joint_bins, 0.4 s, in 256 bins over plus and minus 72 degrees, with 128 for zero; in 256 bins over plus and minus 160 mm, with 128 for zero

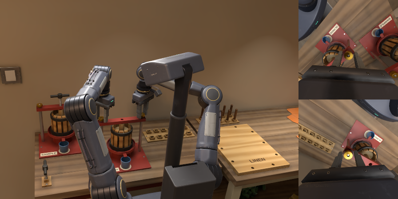R joints 1 40 66 75 -46 105 -156, 430 -33 229, 0 0 -100, -58 81 0, 37. L joints -19 15 4 82 -20 91 156, 431 162 228, 0 0 -100, 73 68 0, 37. Torso joints 430. Base. Camera -809 387 988, 83 -30 -46, -31 -95 7

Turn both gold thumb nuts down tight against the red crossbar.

128 128 128 128 128 128 128 0 128 128 128 128 128 128 128 0 128 128 128 128
